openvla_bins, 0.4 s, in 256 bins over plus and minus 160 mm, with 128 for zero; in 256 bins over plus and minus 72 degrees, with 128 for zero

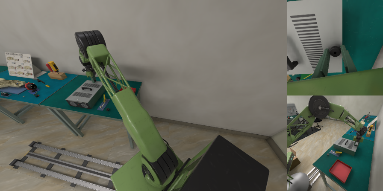R -539 -153 1060, 0 74 67, -1 -67 74, 33. Camera 693, 0 -74 -67

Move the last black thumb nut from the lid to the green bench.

128 128 128 128 160 157 55
